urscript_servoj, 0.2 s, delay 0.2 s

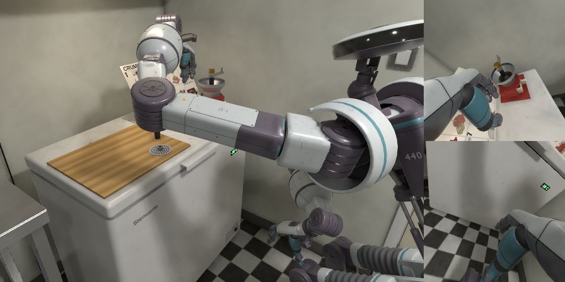R joints 93 -2 -131 130 -164 115 -44, 249 131 521, 0 0 -100, 100 9 0, 119, tips 21 -14 152, 30 130 154, 6 130 155. L joints 138 46 -79 83 103 -73 -11, 856 195 1083, 1 0 -100, -64 77 -1, 40, tips 22 -27 153, 34 -88 155, 9 -88 154. Torso joints 268. Base. Camera -236 824 1428, 72 -51 -47, -57 -82 1
servoj([1.6305, -0.0412, -2.2795, 2.2650, -2.8675, 2.0123, -0.7634]) # right
rq_move(0) # right
set_thumb([0.021, -0.014, 0.152]) # right
set_index([0.030, 0.130, 0.154]) # right
set_middle([0.006, 0.130, 0.155]) # right
servoj([2.4083, 0.8039, -1.3801, 1.4536, 1.7937, -1.2674, -0.1999]) # left
rq_move(168) # left
set_thumb([0.022, -0.027, 0.153]) # left
set_index([0.034, -0.088, 0.155]) # left
set_middle([0.009, -0.088, 0.154]) # left
set_torso([0.268])
set_base([0.000, 0.000, 0.0000])

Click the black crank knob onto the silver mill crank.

servoj([1.6301, -0.0419, -2.2796, 2.2647, -2.8676, 2.0134, -0.7632]) # right
servoj([2.3570, 0.9791, -1.3935, 1.5510, 1.8055, -1.2364, -0.2481]) # left
rq_move(169) # left
set_index([0.034, -0.088, 0.154]) # left
set_base([0.000, 0.000, -0.0002])
